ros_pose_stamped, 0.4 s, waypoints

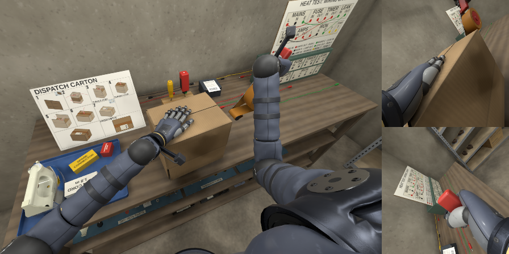R 535 -619 386, 87 -45 -19, -49 -79 -36, 0, tips 17 58 103, 20 35 75, 5 33 75, -8 25 71, -18 27 72. L 510 -195 185, 29 -38 -88, -55 69 -48, 29, tips 54 -104 74, 27 -143 97, 4 -154 102, -18 -145 97, -40 -122 85. Base. Head -28 48. Camera 118 -37 692, 59 -32 -74, -47 -88 0
right_pose: {position: {x: 0.5352, y: -0.6189, z: 0.3862}, orientation: {x: 0.702, y: -0.318, z: 0.636, w: 0.035}}
right_gripper: {position: 0.0000}
right_thumb: {thumb_x: 0.0165, thumb_y: 0.0585, thumb_z: 0.1028}
right_index: {index_x: 0.0201, index_y: 0.0354, index_z: 0.0749}
right_middle: {middle_x: 0.0049, middle_y: 0.0334, middle_z: 0.0749}
right_ring: {ring_x: -0.0075, ring_y: 0.0252, ring_z: 0.0711}
right_little: {little_x: -0.0184, little_y: 0.0269, little_z: 0.0724}
left_pose: {position: {x: 0.5105, y: -0.1952, z: 0.1850}, orientation: {x: -0.320, y: 0.915, z: -0.235, w: 0.078}}
left_gripper: {position: 0.0292}
left_thumb: {thumb_x: 0.0542, thumb_y: -0.1045, thumb_z: 0.0742}
left_index: {index_x: 0.0270, index_y: -0.1434, index_z: 0.0970}
left_middle: {middle_x: 0.0042, middle_y: -0.1539, middle_z: 0.1016}
left_ring: {ring_x: -0.0175, ring_y: -0.1449, ring_z: 0.0971}
left_little: {little_x: -0.0403, little_y: -0.1225, little_z: 0.0853}
base: {forward: 0.0000, left: 0.0000, turn_left: 0.000}
head: {pan: -0.489, tilt: 0.834}

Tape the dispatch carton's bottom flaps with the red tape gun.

right_pose: {position: {x: 0.5590, y: -0.6040, z: 0.3854}, orientation: {x: 0.711, y: -0.309, z: 0.631, w: 0.023}}
right_thumb: {thumb_x: 0.0220, thumb_y: 0.0800, thumb_z: 0.0830}
right_index: {index_x: 0.0195, index_y: 0.0346, index_z: 0.0698}
right_middle: {middle_x: 0.0047, middle_y: 0.0327, middle_z: 0.0728}
right_ring: {ring_x: -0.0082, ring_y: 0.0249, ring_z: 0.0681}
right_little: {little_x: -0.0152, little_y: 0.0256, little_z: 0.0642}
left_pose: {position: {x: 0.5131, y: -0.1923, z: 0.1727}, orientation: {x: -0.320, y: 0.916, z: -0.228, w: 0.081}}
left_gripper: {position: 0.0279}
left_thumb: {thumb_x: 0.0549, thumb_y: -0.1039, thumb_z: 0.0753}
left_index: {index_x: 0.0276, index_y: -0.1403, index_z: 0.1005}
left_middle: {middle_x: 0.0043, middle_y: -0.1538, middle_z: 0.1020}
left_ring: {ring_x: -0.0175, ring_y: -0.1448, ring_z: 0.0976}
left_little: {little_x: -0.0403, little_y: -0.1223, little_z: 0.0854}
